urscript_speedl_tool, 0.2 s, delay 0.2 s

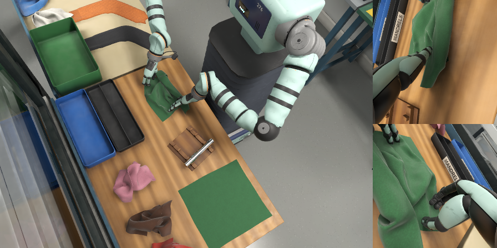R -69 1126 710, 0 100 0, -52 0 -86, 26, tips 13 20 104, 18 58 105, 4 59 105. L 113 1129 576, 25 95 -16, 97 -25 7, 27, tips 47 -87 63, 23 -121 80, 5 -132 82. Base. Camera 1938, 8 91 40, 100 -8 0

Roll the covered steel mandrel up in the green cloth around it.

speedl(in_tool([-0.011, 0.020, 0.005, 0.00, -0.03, -0.26]), a=5) # right
rq_move(169) # right
set_thumb([0.000, 0.000, 0.000]) # right
set_index([0.000, 0.000, 0.000]) # right
set_middle([0.000, 0.000, 0.000]) # right
speedl(in_tool([-0.019, 0.008, 0.007, 0.00, 0.00, 0.00]), a=5) # left
rq_move(179) # left
set_thumb([0.000, 0.000, 0.000]) # left
set_index([0.000, 0.000, 0.000]) # left
set_middle([-0.005, 0.004, -0.001]) # left
set_base([0.000, 0.000, 0.00])
